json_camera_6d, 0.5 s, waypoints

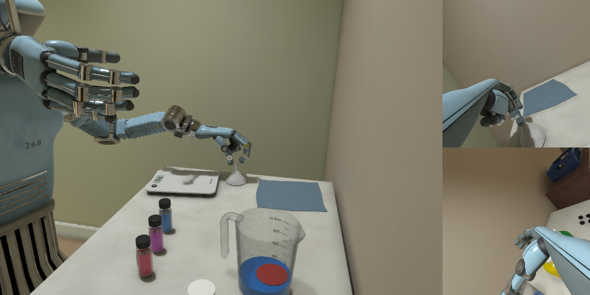R -148 -111 474, 89 -4 45, 41 47 -78, 108, tips 16 23 126, 25 155 127, 7 155 127, -11 156 122, -28 156 103. L 47 40 1102, 27 95 16, -96 26 4, 20, tips 16 -72 127, 26 -108 128, 6 -108 127, -9 -63 72, -20 -61 63. Camera 1224, 0 -95 -32
{"right": {"position": [-0.148, -0.111, 0.474], "rotation": [0.179, -0.879, -0.442, 0.414, 0.475, -0.777], "gripper": 0.108, "thumb": [0.016, 0.023, 0.126], "index": [0.025, 0.155, 0.127], "middle": [0.007, 0.155, 0.127], "ring": [-0.011, 0.156, 0.122], "little": [-0.028, 0.156, 0.103]}, "left": {"position": [0.047, 0.040, 1.102], "rotation": [0.003, 0.161, -0.987, -0.964, 0.264, 0.040], "gripper": 0.020, "thumb": [0.016, -0.072, 0.127], "index": [0.026, -0.108, 0.128], "middle": [0.006, -0.108, 0.127], "ring": [-0.009, -0.063, 0.072], "little": [-0.020, -0.061, 0.063]}}

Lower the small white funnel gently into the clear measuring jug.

{"right": {"position": [-0.148, -0.111, 0.474], "rotation": [0.179, -0.879, -0.442, 0.414, 0.475, -0.777], "gripper": 0.108, "thumb": [0.016, 0.023, 0.126], "index": [0.025, 0.155, 0.127], "middle": [0.007, 0.155, 0.127], "ring": [-0.011, 0.156, 0.122], "little": [-0.028, 0.156, 0.103]}, "left": {"position": [0.049, 0.046, 1.104], "rotation": [0.005, 0.160, -0.987, -0.965, 0.258, 0.037], "gripper": 0.010, "thumb": [0.016, -0.072, 0.128], "index": [0.026, -0.098, 0.128], "middle": [0.006, -0.098, 0.127], "ring": [-0.009, -0.063, 0.072], "little": [-0.020, -0.061, 0.063]}}
